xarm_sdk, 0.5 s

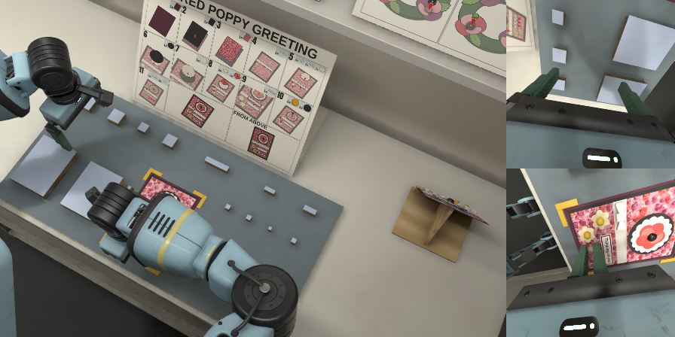R 388 -1 24, 0 0 -100, 100 1 0, 10. L 542 220 101, 0 0 -100, -100 0 0, 110. Base. Camera 211 -362 1107, 37 20 -91, 48 -88 0
right.set_servo_cartesian([388.1, -1.4, 24.3, 180.0, 0.0, 90.3])
right.set_gripper_position(80)
left.set_servo_cartesian([542.0, 220.3, 100.9, 179.8, -0.1, -90.2])
left.set_gripper_position(850)
base.move(0.0, 0.0, 0.0)

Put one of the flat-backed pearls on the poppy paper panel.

right.set_servo_cartesian([388.1, -1.4, 23.2, 180.0, 0.1, 90.3])
right.set_gripper_position(196)
left.set_servo_cartesian([542.6, 220.5, 100.5, 179.8, -0.1, -90.2])
base.move(0.1, 0.0, 0.0)
